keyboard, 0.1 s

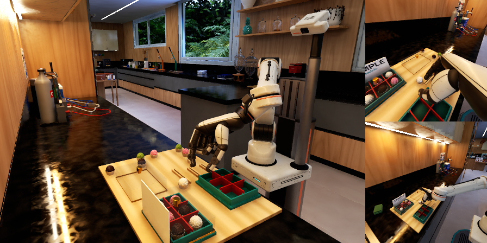R 59 333 682, -31 86 -41, -82 -3 57, 20, tips 21 37 177, 21 96 178, 9 62 105, -14 57 94, -31 55 85. Camera 425, 0 27 96, 100 0 0

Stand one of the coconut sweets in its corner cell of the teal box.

> a10 f3 w3 q3
